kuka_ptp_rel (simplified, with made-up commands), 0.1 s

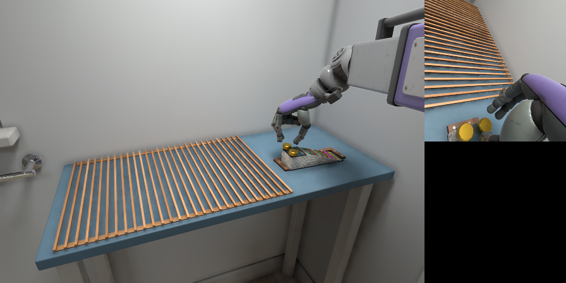R joints 26 80 155 37 -69 -79, 684 -194 81, 0 0 -100, 74 67 0, 26, tips 15 27 122, 23 68 123, 6 68 123, -8 31 78, -18 32 70. Torso joints 692. Base. Camera 147 208 396, 84 -29 -45, -33 -94 -1

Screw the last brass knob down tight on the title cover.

PTP_REL {A1 0.27, A2 0.18, A3 10.4, A4 0.54, A5 -3.57, A6 -4.66}
GRIP(22.8)
SET_thumb({thumb_x -0.1, thumb_y 3.0, thumb_z -0.1})
SET_index({index_x 0.0, index_y -2.1, index_z 0.0})
SET_middle({middle_x 0.0, middle_y -2.3, middle_z 0.0})
